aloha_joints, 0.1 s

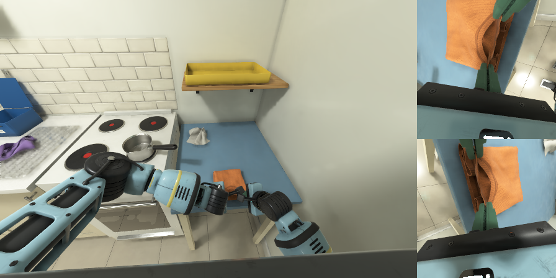R joints 5 18 -18 117 15 -66 -72, 421 -179 842, 61 24 -75, 77 4 64, 3. L joints 82 3 -115 93 34 -64 22, 419 -78 844, 51 -19 -84, -85 -3 -52, 2. Torso joints 514. Base. Head -3 40. Camera 101 -4 1449, 76 -4 -64, -5 -100 0
[1.426, 0.052, -2.000, 1.630, 0.588, -1.116, 0.391, 0.02, 0.082, 0.321, -0.311, 2.047, 0.255, -1.154, -1.258, 0.02, 0.514, 0.000, 0.000, 0.000, -0.048, 0.700]

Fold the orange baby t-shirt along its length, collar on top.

[1.431, 0.047, -2.009, 1.661, 0.526, -1.165, 0.428, 0.00, 0.069, 0.322, -0.310, 2.077, 0.236, -1.142, -1.255, 0.04, 0.515, 0.000, 0.000, 0.000, -0.047, 0.700]
